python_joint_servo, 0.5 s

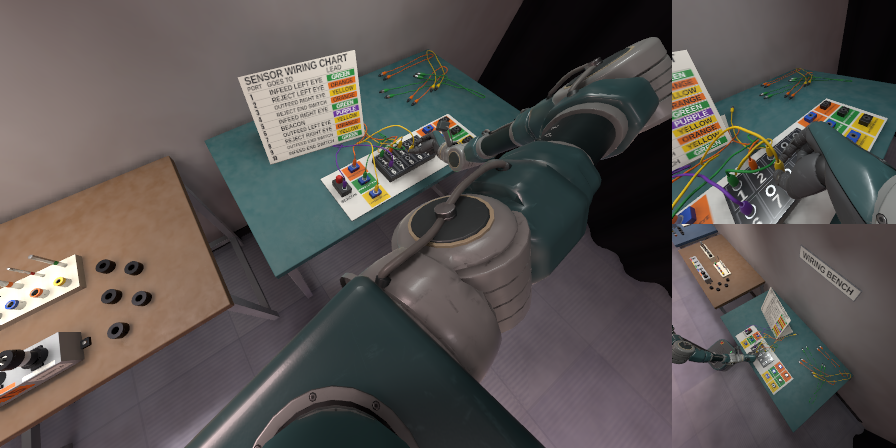R joints 51 96 -116 81 110 27 61, 333 -663 110, 65 22 -73, 32 -95 0, 2, tips 14 35 124, 16 59 125, 7 45 63, -10 43 56, -22 42 51. Torso joints 879. Base. Head -44 64. Camera 95 -51 719, 32 -30 -90, -70 -72 0
arm.servo_j([0.886, 1.675, -2.032, 1.408, 1.927, 0.470, 1.063])
arm.gripper.move(0.002)
arm.move_thumb(0.014, 0.035, 0.124)
arm.move_index(0.016, 0.059, 0.125)
arm.move_middle(0.007, 0.045, 0.063)
arm.move_ring(-0.010, 0.043, 0.056)
arm.move_little(-0.022, 0.042, 0.051)
torso.move(0.879)
base.move(0.000, 0.000, 0.000)
head.move(-0.770, 1.115)

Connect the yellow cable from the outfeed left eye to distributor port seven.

arm.servo_j([0.885, 1.664, -2.023, 1.447, 2.065, 0.497, 0.923])
arm.gripper.move(0.000)
arm.move_thumb(0.016, 0.045, 0.120)
arm.move_index(0.017, 0.049, 0.121)
arm.move_middle(0.007, 0.046, 0.063)
arm.move_ring(-0.011, 0.043, 0.055)
arm.move_little(-0.021, 0.042, 0.051)
head.move(-0.769, 1.114)
